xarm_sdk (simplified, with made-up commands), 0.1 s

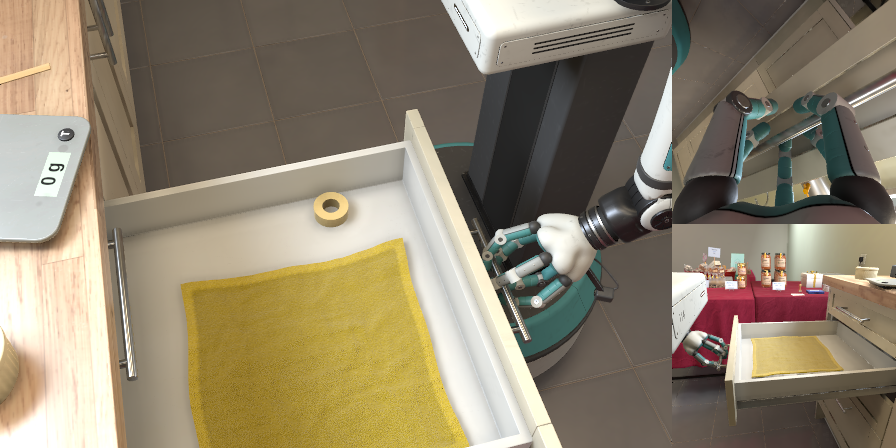R 160 380 27, 77 -9 -63, 63 -8 78, 38, tips 0 -25 146, 28 -6 147, 16 23 146, -15 23 146, -28 -5 147. Camera 547 929 1044, -14 -57 -81, -97 26 -2
arm.set_servo_cartesian([160.1, 380.0, 27.2, 129.0, 0.0, 83.1])
arm.set_gripper_position(204)
arm.move_thumb(0.0, -25.5, 146.2)
arm.move_index(27.8, -6.1, 147.0)
arm.move_middle(16.1, 22.6, 145.8)
arm.move_ring(-15.1, 23.4, 146.4)
arm.move_little(-27.7, -5.4, 146.9)

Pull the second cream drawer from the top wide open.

arm.set_servo_cartesian([161.1, 380.4, 27.5, 129.0, 0.1, 83.0])
arm.set_gripper_position(293)
arm.move_thumb(0.0, -34.4, 145.9)
arm.move_index(34.7, -8.9, 146.9)
arm.move_middle(20.2, 27.7, 146.1)
arm.move_ring(-22.0, 28.9, 146.2)
arm.move_little(-34.5, -9.6, 146.8)
